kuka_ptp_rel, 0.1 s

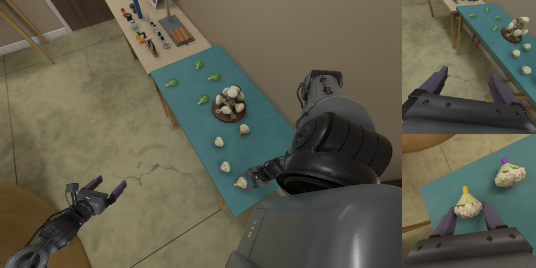R joints 4 69 -110 110 39 -16 -151, 61 -273 40, 35 35 -87, 71 -70 0, 60. L joints 36 29 -40 87 -63 -12 -138, 538 41 256, 20 -72 -66, -94 -33 7, 94. Torso joints 627. Base. Camera 190 -52 918, 21 -36 -91, -87 -50 0

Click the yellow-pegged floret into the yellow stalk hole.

R: PTP_REL {A1 0.41, A2 2.56, A3 0.18, A4 3.05, A5 -1.07, A6 -0.65, A7 0.85}
R: GRIP(50.4)
